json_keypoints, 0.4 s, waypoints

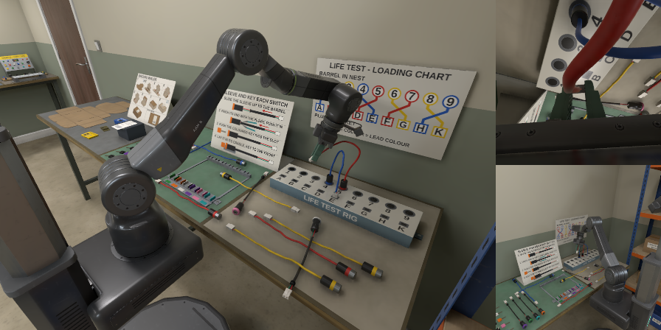R 639 -220 152, -12 30 -95, -88 -46 -3, 16. Base. Camera -145 -575 605, 65 56 -51, 64 -76 -2
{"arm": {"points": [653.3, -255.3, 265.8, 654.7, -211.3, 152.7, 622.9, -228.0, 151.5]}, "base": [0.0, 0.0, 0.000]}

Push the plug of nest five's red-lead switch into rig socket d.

{"arm": {"points": [591.0, -241.7, 304.7, 596.4, -231.2, 184.8, 587.1, -248.8, 184.5]}, "base": [0.0, -0.2, 0.000]}
